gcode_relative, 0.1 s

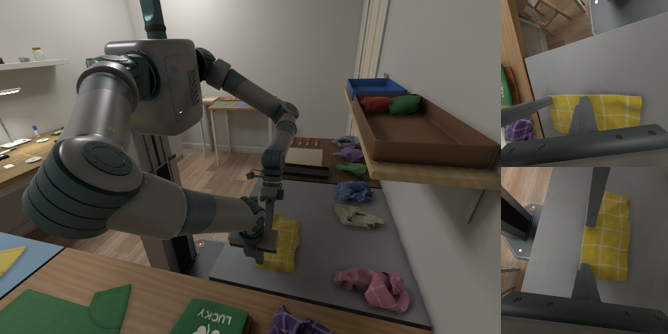R 441 -261 777, 0 34 -94, 100 0 0, 0. L 440 -138 777, 0 -43 -90, 0 90 -43, 0. Camera 591 -769 1377, -27 85 -46, 96 28 -5

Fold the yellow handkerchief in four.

T2 G91 G1 X0.1 Y9.4 Z-0.5
